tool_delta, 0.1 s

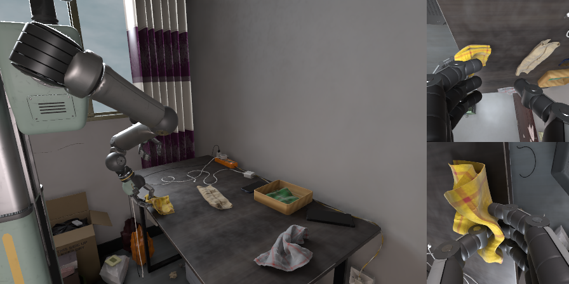R -304 484 931, 39 89 23, -78 45 -44, 0, tips 0 -12 146, 23 -2 145, 0 6 149, -23 -1 145. L -324 332 1155, 43 78 -46, 83 -14 53, 40, tips 0 30 145, 23 -28 146, 0 -28 147, -23 -27 147. Base. Camera 1255, -1 23 97, 100 4 0

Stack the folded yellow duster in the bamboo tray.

R500490490498500499499t500510496i500499499m500489496r500499500 L500500500500500500501t500500500i500500500m500500500r500500500 B500500500
